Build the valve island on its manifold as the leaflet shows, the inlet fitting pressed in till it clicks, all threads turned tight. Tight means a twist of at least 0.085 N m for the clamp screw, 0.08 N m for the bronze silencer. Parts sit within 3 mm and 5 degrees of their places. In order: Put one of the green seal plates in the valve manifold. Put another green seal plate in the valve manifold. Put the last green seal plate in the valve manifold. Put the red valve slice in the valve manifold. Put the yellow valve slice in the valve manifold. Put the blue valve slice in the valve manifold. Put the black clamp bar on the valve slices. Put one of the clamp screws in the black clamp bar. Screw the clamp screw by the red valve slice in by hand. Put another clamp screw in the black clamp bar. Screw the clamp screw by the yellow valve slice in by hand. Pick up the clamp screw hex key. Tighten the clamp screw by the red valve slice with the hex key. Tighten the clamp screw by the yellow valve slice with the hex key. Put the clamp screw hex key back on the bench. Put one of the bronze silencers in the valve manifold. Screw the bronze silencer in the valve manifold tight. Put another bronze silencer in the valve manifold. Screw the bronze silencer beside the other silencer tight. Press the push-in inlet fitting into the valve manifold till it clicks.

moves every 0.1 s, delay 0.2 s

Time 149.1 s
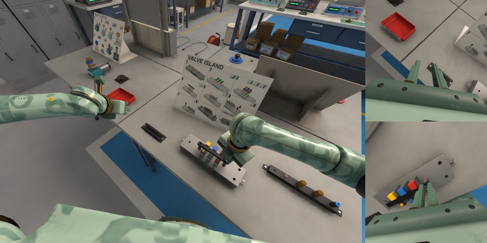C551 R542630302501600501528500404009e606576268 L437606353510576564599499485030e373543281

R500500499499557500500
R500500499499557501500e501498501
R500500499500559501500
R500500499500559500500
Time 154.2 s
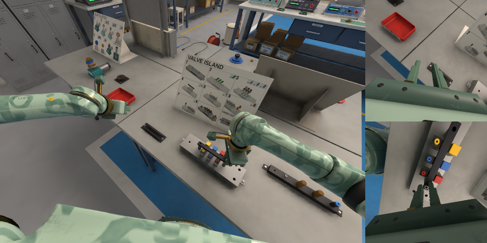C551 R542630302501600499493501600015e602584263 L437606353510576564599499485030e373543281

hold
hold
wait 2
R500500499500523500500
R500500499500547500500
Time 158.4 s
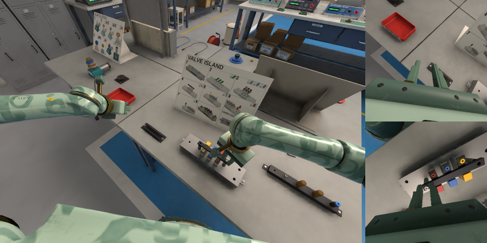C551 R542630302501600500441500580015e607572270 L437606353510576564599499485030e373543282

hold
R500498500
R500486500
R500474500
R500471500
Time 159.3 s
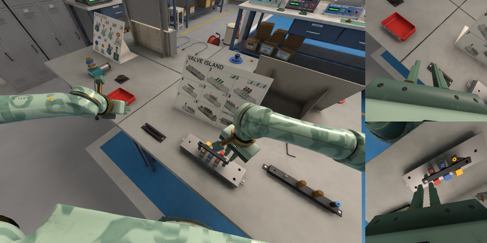C551 R542618302501600500441500581015e608565273 L437606353510576564599499485030e373543282

hold
B500502501
B498508501
B496518500
B495528500
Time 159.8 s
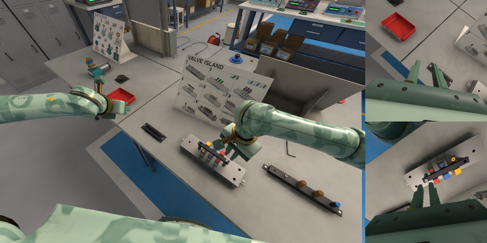C551 R542618302500600500441500581015e607565273 L436606353510576564599500485030e372543281

B494535500
B492541500
B491545500
B491547500
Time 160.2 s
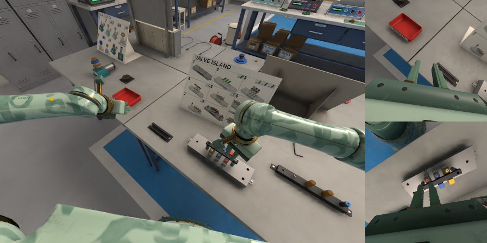C551 R542618302500600500441500581015e606565273 L437606353510576564599500485030e370543281

B491547500
B491543500
B492540500
B494532500
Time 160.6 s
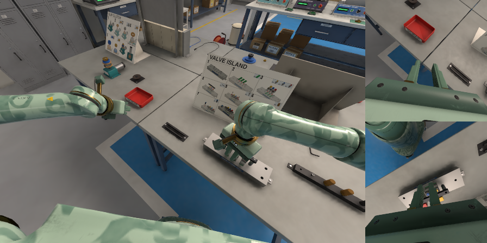C551 R542618302501600500441500581015e609565273 L437606353510576564599499485030e373543281

B495524500
B497514500
hold
hold
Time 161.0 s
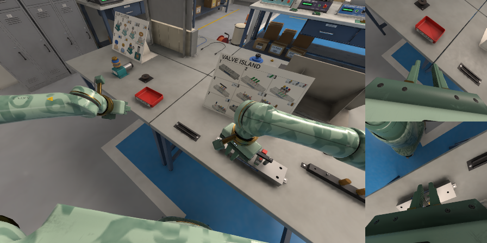C551 R543618302501600500441501581015e608565273 L437606353510576564599499485030e373543281

R501500500
hold
hold
hold
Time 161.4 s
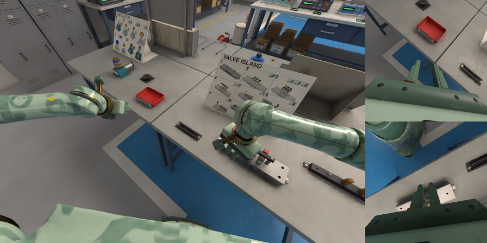C551 R542618302501600500441500581015e608565273 L437606353510576564599499485030e373543282

hold
R516501498500488500509
R534503497500474500500
R552506495500461500500
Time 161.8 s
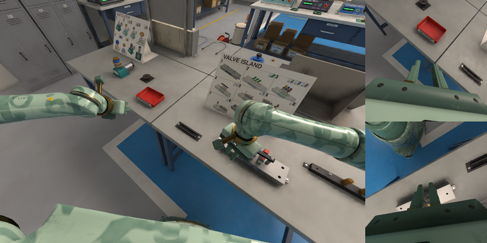C551 R543618302501600500440500580015e610565271 L437606353510576564599499485030e373543281

R561507495500453500500
R566507494501449500500
R566507494501448500500
R566507494500449499500
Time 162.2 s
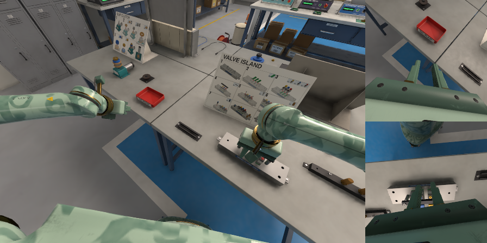C551 R564621300500600499406500533024e623564253 L437606353510576564599499485030e373543281

R567508494500448499500
R565507494500449499500
R566507495501448499500
R565507495501448499500
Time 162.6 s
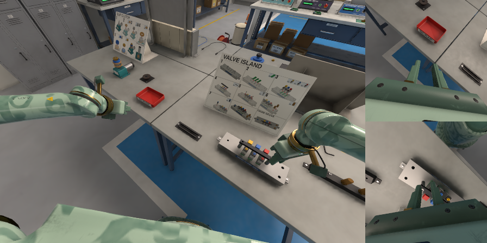C551 R596624297500600499412500453024e631558236 L437606353510576564599499485030e373543281

R566507494501448499500
R565506494500449500500
R565507494500449500500
R565508494500449499500
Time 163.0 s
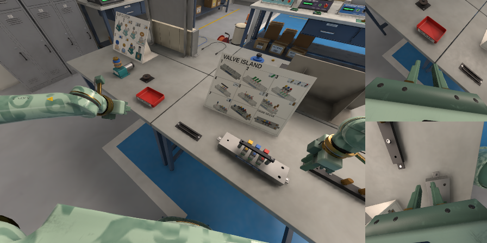C551 R619627295500600499458499409024e634552227 L437606353510576564599499485030e373543282

R560509495501452499500
R542512496501466499500
R524514498501480499500
R509510499500491499500
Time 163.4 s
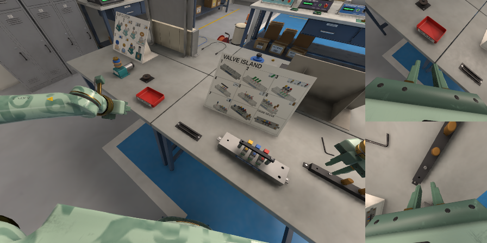C551 R645631292500600499525499403024e634552226 L437606353510576564599499485030e373543282

R502504500
hold
hold
hold
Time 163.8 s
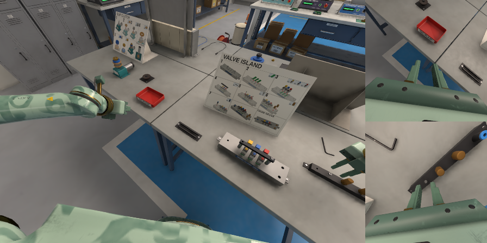C551 R649634292501600499536499407024e634554226 L437606353510576564599499485030e373543282

hold
hold
R499499500
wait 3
R500511500
R501522500
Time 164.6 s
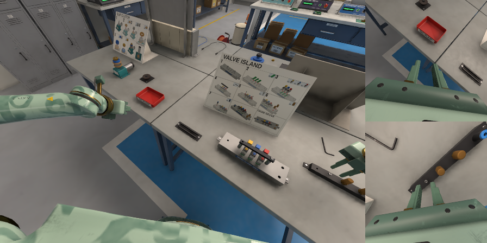C551 R649634292501600499536498407024e634554226 L437606353510576564599499485030e373543282

R500524500
R501517500
R500509500
hold
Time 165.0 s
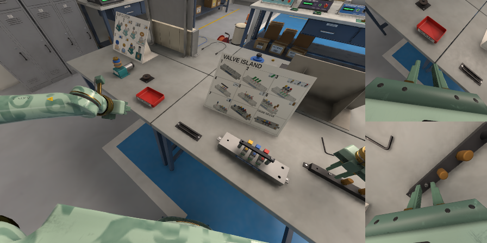C551 R649642292501600499536498407024e632558229 L437606353510576564599499485030e373543281

hold
hold
R500500500500500500476
hold
hold
